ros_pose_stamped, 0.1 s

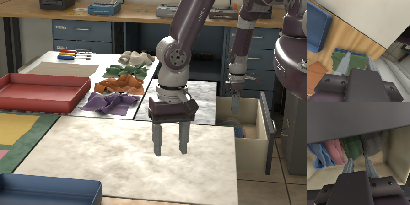R 223 -579 739, -1 6 -100, 1 -100 -6, 35. L 412 329 974, 0 1 -100, -94 -35 0, 50. Base. Camera 329 1336 1456, 11 -93 -34, -99 -13 2
right_pose: {position: {x: 0.2227, y: -0.5791, z: 0.7395}, orientation: {x: -1.000, y: -0.003, z: 0.003, w: 0.031}}
right_gripper: {position: 0.0354}
left_pose: {position: {x: 0.4118, y: 0.3286, z: 0.9742}, orientation: {x: -0.823, y: 0.569, z: 0.001, w: 0.003}}
left_gripper: {position: 0.0502}
base: {forward: 0.0000, left: 0.0000, turn_left: 0.000}

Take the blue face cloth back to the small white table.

right_pose: {position: {x: 0.2233, y: -0.5541, z: 0.7491}, orientation: {x: -0.999, y: 0.002, z: 0.003, w: 0.032}}
left_pose: {position: {x: 0.4120, y: 0.3291, z: 0.9740}, orientation: {x: -0.823, y: 0.569, z: 0.000, w: 0.002}}
